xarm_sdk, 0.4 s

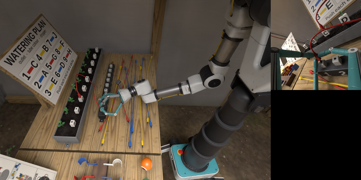R 627 -175 73, 93 33 -14, -2 -32 -95, 13, tips 0 -12 166, 12 7 166, -11 6 166. Base. Camera 473 331 786, -8 -65 -76, -99 11 1
arm.set_servo_cartesian([627.5, -174.9, 72.7, -98.3, -17.1, -68.0])
arm.set_gripper_position(62)
arm.move_thumb(0.0, -12.3, 165.8)
arm.move_index(12.2, 6.7, 165.8)
arm.move_middle(-10.7, 5.7, 165.8)
base.move(0.0, 0.0, 0.0)

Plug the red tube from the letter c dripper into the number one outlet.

arm.set_servo_cartesian([624.4, -175.1, 65.8, -105.1, -19.2, -65.4])
arm.set_gripper_position(0)
arm.move_thumb(0.0, -10.9, 166.0)
arm.move_index(7.2, 3.3, 162.8)
arm.move_middle(-9.6, 8.0, 166.3)
